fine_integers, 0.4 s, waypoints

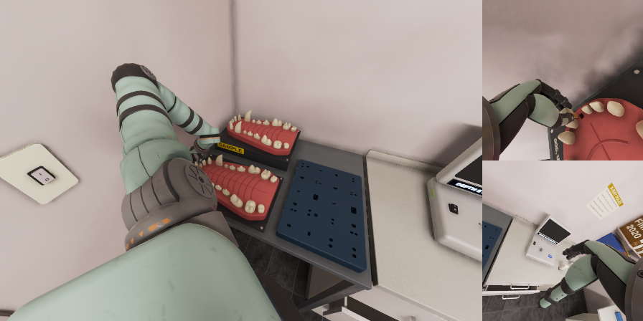R 428 -171 625, 0 0 -100, 100 0 0, 81, tips 13 -10 103, 18 89 104, 3 90 105. L 150 659 61, 0 0 -100, 66 -75 0, 7, tips 13 -28 104, 20 -46 106, 5 -49 105. Base. Head 58 44. Camera 35 72 608, 38 62 -69, 85 -52 0
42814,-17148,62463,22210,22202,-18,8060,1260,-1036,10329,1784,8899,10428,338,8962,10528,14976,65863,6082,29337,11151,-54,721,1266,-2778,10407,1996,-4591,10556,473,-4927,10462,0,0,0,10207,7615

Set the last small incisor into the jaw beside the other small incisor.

42910,-17213,62432,22226,22231,-4,8060,1258,-1031,10331,1785,8896,10429,337,8960,10529,14806,65967,5482,29347,11146,-53,0,1358,-3634,10178,1968,-4162,10439,466,-4585,10304,93,-20,-1,10201,7613
